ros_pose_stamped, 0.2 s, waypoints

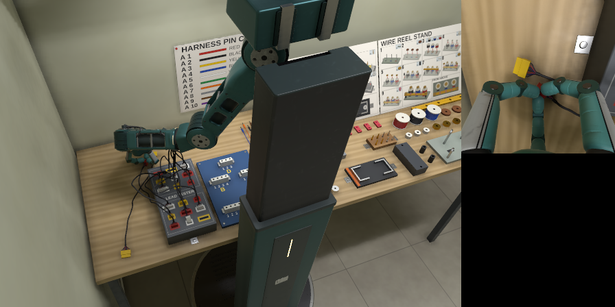R 376 291 797, 12 -12 -99, -87 46 -16, 7, tips 0 -7 136, 12 7 137, -12 7 137. Base. Camera -630 386 1924, 61 -26 -75, -38 -93 2
pose: {position: {x: 0.3763, y: 0.2909, z: 0.7972}, orientation: {x: -0.513, y: 0.855, z: -0.080, w: 0.020}}
gripper: {position: 0.0065}
thumb: {thumb_x: 0.0000, thumb_y: -0.0067, thumb_z: 0.1358}
index: {index_x: 0.0119, index_y: 0.0069, index_z: 0.1369}
middle: {middle_x: -0.0124, middle_y: 0.0071, middle_z: 0.1367}
base: {forward: 0.0000, left: 0.0000, turn_left: 0.000}

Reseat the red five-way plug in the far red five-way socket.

pose: {position: {x: 0.3756, y: 0.2903, z: 0.7965}, orientation: {x: -0.520, y: 0.850, z: -0.080, w: 0.021}}
gripper: {position: 0.0000}
thumb: {thumb_x: 0.0000, thumb_y: -0.0047, thumb_z: 0.1338}
index: {index_x: 0.0059, index_y: 0.0029, index_z: 0.1329}
middle: {middle_x: -0.0064, middle_y: 0.0041, middle_z: 0.1327}
